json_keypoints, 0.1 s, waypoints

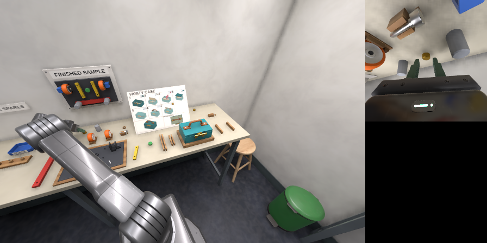R 809 277 41, 47 -32 -82, 56 83 0, 35. Base. Camera -92 -40 613, 69 -39 -61, -48 -87 0
{"arm": {"points": [752.6, 315.9, 139.0, 794.1, 254.7, 40.6, 824.7, 300.0, 40.6]}, "base": [0.0, 0.0, 0.000]}

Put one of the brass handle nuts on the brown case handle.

{"arm": {"points": [763.1, 309.1, 120.6, 804.7, 248.0, 22.1, 835.5, 293.2, 22.3]}, "base": [-0.1, -0.1, 0.000]}
